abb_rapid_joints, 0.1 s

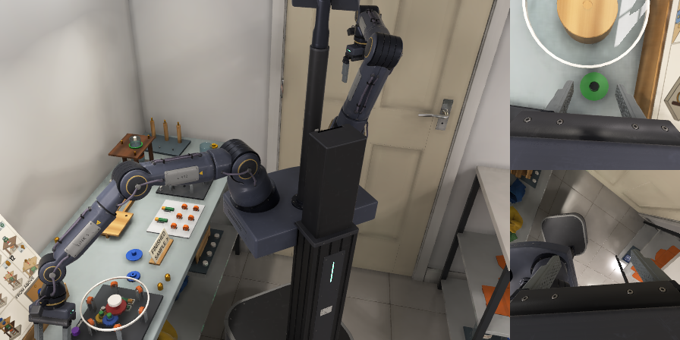R joints 44 -23 18 100 -11 93 -28, 240 -367 509, 0 0 -100, 0 -100 0, 110. L joints 95 63 -10 41 -10 41 59, -103 839 52, -33 23 -92, 56 83 0, 66. Torso joints 581. Base. Camera -1039 692 1165, 74 -37 -56, -44 -90 2
T_ROB_R: MoveAbsJ [44.3,-22.9,18.3,99.6,-10.8,93.1,-28.3], vmax, fine, tool0;
T_ROB_R: g_MoveTo 110.0;
T_ROB_L: MoveAbsJ [95.0,63.4,-10.2,41.4,-10.2,40.6,58.9], vmax, fine, tool0;
T_ROB_L: g_MoveTo 65.8;
Set_torso [581.0];
Set_base [0.0,0.0,0.0];

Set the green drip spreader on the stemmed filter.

T_ROB_L: MoveAbsJ [95.0,63.8,-10.2,41.2,-10.2,40.4,59.0], vmax, fine, tool0;
Set_base [-0.1,0.0,0.0];
